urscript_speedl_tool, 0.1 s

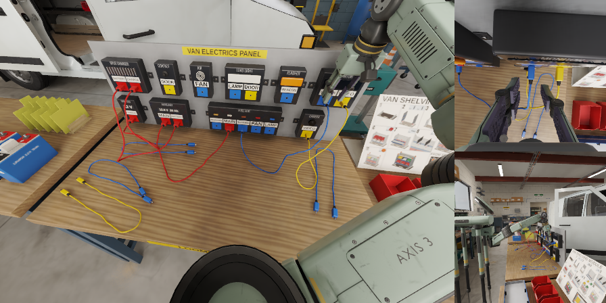R 349 262 509, 3 96 27, 100 0 -10, 36. Base. Head 8 46. Camera 530, 0 72 69, 100 0 0

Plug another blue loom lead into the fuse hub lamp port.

speedl(in_tool([-0.176, -0.024, -0.034, 0.30, -0.04, -1.11]), a=5)
rq_move(178)
set_base([0.000, 0.000, 0.00])
set_head([0.00, 0.00])
